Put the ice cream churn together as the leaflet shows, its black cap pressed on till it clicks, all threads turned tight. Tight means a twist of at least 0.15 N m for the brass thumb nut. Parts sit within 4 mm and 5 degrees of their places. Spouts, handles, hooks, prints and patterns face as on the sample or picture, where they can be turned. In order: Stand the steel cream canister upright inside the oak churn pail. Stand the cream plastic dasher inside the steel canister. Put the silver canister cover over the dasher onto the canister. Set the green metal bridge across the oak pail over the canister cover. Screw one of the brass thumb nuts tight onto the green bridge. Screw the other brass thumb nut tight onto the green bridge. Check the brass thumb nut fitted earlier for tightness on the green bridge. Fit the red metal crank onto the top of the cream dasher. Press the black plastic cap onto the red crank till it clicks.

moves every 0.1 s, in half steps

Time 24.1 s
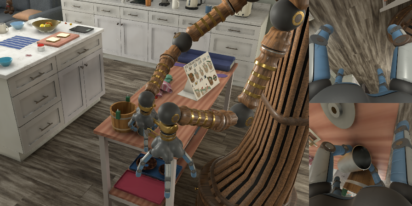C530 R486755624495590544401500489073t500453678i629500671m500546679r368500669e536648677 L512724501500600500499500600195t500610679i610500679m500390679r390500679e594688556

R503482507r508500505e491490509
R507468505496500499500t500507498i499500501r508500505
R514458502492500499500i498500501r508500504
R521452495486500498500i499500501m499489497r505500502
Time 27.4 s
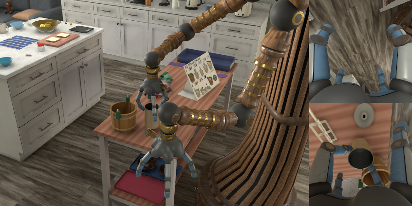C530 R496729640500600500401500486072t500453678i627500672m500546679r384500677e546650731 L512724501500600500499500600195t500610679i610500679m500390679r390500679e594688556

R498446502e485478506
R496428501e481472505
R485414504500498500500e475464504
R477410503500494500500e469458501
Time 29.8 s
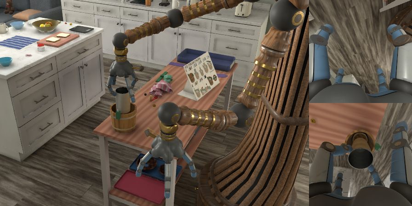C530 R456710645501600499414500449072t500453678i627500672m500546679r384500677e528629720 L512724501500600500499500600195t500610679i610500679m500390679r390500679e594688556

R504584501e510530477
R502580502e510532473
R504566503e510528477
R502548500e505518479
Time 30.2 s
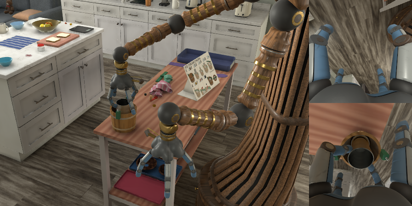C530 R456728645501600499414501449072t500453678i629500671m501546679r385500677e530636716 L512724501500600500499500600195t500610679i610500679m500390679r390500679e594688556

R502532500e504510484
R502518502
R502508502
hold
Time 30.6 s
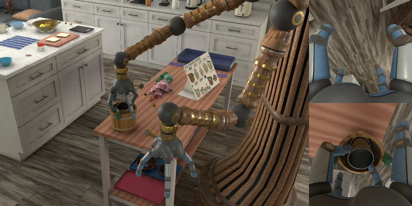C530 R456734645501600499414500449072t500453678i629500671m501545679r385500677e530638714 L512724501500600500499500600195t500610679i610500679m500390679r390500679e594688556

R504498501
hold
Rt500514496m500479493
Rt500505499m500493498
Rt500499500m500501500
Rt500499500
Rt500498500m501502500
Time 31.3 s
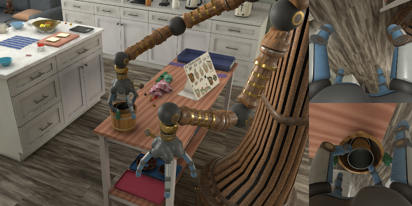C530 R456733645501600499414500449076t500451679i629500671m500547679r385500677e531638714 L512724501500600500499500600195t500610679i610500679m500390679r390500679e594688556

R502492500t500498500m501502500
R502482500t500496500i504500497m501506500r493500497
R502466502t500496500i509500494m500505500r481500490
R501454504t500498500i513500490r482500490
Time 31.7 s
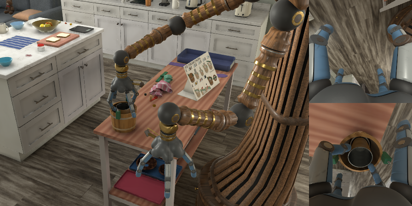C530 R456730644501600499414500449084t500448679i632500669m501552679r378500674e530637715 L512724501500600500499500600195t500610679i610500679m500390679r390500679e594688556

R502454502r484500490
R502464500i509500493r487500490
R502480500i506500495r489500492
Rr492500494
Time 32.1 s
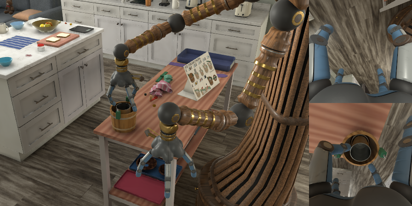C530 R456722645501600499414500449086t500447679i644500659m501553679r359500662e530634718 L512724501500600500499500600195t500610679i610500679m500390679r390500679e594688556

Rr495500496
hold
R504496503t500502500m499497500
R510486502500498500500t500508500m499491500e501492508
R522480503500496502500t500511500m500487500e501492518
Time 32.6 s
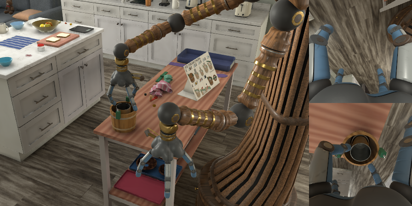C530 R457721645501600499414500448081t500450679i646500658m500551679r354500658e530634719 L512724501500600500499500600195t500610679i610500679m500390679r390500679e594688556

R545482509500494502500t500512500m500487500e513504534
R569490511500488500500t500512500m500487499e523514546
R587504513500484502500t500512500m500487499e532522552
R597514515502482502500t500512500m500487500e538526553
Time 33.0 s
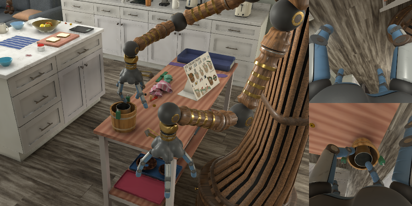C530 R470720647499600499419498441050t500465679i646500658m500535679r354500658e535636730 L512724501500600500499500600195t500610679i610500679m500390679r390500679e594688556

R601520516502478502500t500512500m500488500e539526549
R601524514502476500500t500502499m500497499e538522544
R601528514502476500500t500508497i498500502m500488495r504500503e536520540
R599530513504476503500t500504500i500500499m500496500r499500500e537518536
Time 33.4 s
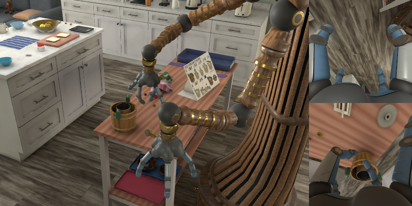C530 R492725649496600499430497428031t500474678i645500658m500525678r355500658e544641741 L512724501500600500499500600195t500610679i610500679m500390679r390500679e594688556

R599530515504474503500t500505498i499500500m500493497r501500501e535514534
R599530515504474501500t500509495i497500503m500487493r505500504e532512531
R597532513502474500500t500499501i504500497m500501501r499500499e530510529
R597532513502476500500t500503500i503500497m500495499r502500502e526508526
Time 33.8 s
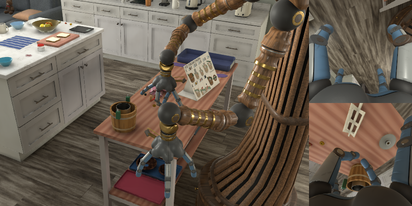C530 R511731652494600501444497417012t500483674i640500663m500514673r358500661e552644749 L512724501500600500499500600195t500610679i610500679m500390679r390500679e594688556

R597532515504478501500t500507497i498500501m500490495r506500504
R597534513504478501500t500497501i503500497m500504502r498500498
R597534513504478503500t500495503i503500497m500509505
R595534513504480503500i510500491
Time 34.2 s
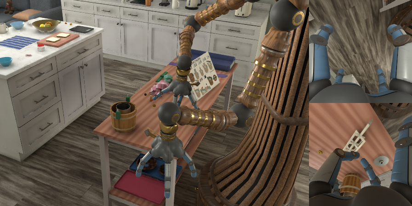C530 R534739655491600502461498408015t500481677i639500663m500516676r357500660e558646754 L512724501500600500499500600195t500610679i610500679m500390679r390500679e594688556

R585530511502484500500
R571526511502488498500
R549518508502492498500i505500496
R532510503i505500496
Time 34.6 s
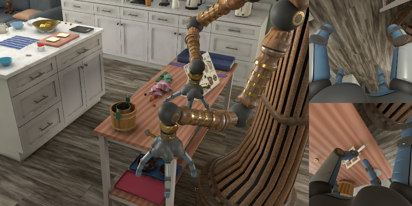C530 R549745657490599502471499404023t500478679i644500660m500521679r355500658e562648756 L512724501500600500499500600195t500610679i610500679m500390679r390500679e594688556

R516504502i503500497
R506502503500500500500i500500499
Ri501500499
R502498500i503500497
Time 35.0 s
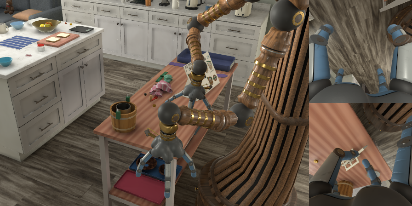C530 R551746658490599502471499404023t500478679i643500660m500522679r355500658e562648756 L512724501500600500499500600195t500610679i610500679m500390679r390500679e594688556

R502500500i503500497
R500514500i503500497
R498530500i504500497
R500542500
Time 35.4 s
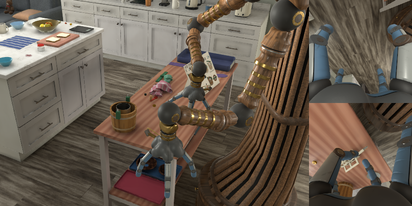C530 R551749658490599503471500404023t500478679i643500660m500522679r355500658e563649755 L512724501500600500499500600195t500610679i610500679m500390679r390500679e594688556

R502546500i503500497
R502538500i501500499
R502526500
R502512502
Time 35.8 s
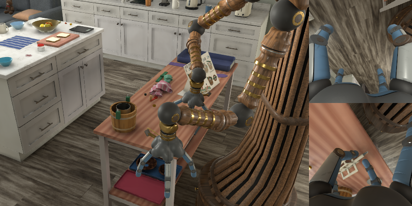C530 R551757658490599503471500404023t500478679i646500657m500522679r355500658e564652753 L512724501500600500499500600195t500610679i610500679m500390679r390500679e594688556

hold
hold
R502500500
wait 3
R500500498
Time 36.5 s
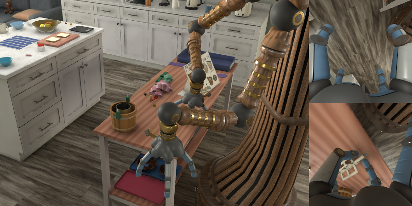C530 R551758658490599503471500404023t500478679i646500657m500522679r355500658e564652753 L512724501500600500499500600195t500610679i610500679m500390679r390500679e594688556

hold
hold
hold
Rt500504500m500495500
hold
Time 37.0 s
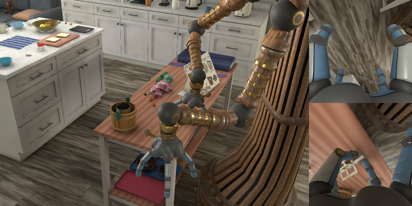C530 R551759657490599503471500404020t500480679i646500657m500520679r355500658e564653753 L512724501500600500499500600195t500610679i610500679m500390679r390500679e594688556

Rt500504500m500495500
Rt500505500m500494500
Rm500495500
Rt500505500m500494499
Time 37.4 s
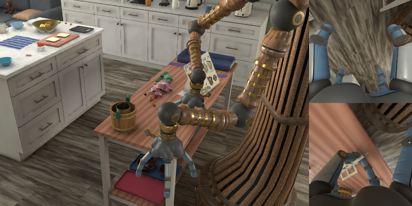C530 R551759657490599503471500404009t500486679i646500657m500514679r355500658e564653753 L512724501500600500499500600195t500610679i610500679m500390679r390500679e594688556

Rt500505500m500494499
Rt500501499i499500501m500497498
Rt500502498i495500504m500495497r503500503
Ri493500506r504500504
